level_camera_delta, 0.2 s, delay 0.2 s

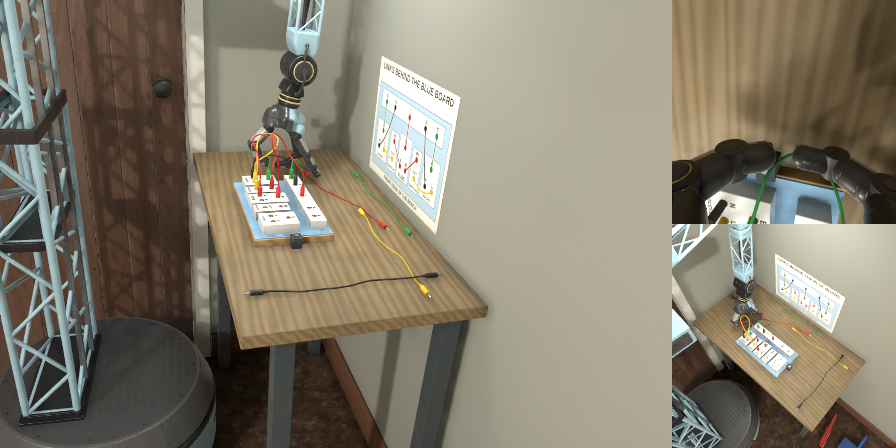R -133 570 1488, -21 97 -7, 93 22 31, 14, tips 0 -19 158, 30 125 157, 0 18 160, -30 124 158. Camera 616, 4 44 90, 100 -8 0

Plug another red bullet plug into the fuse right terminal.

R511480508505506481500t500501499i500500500m500500500r500501499
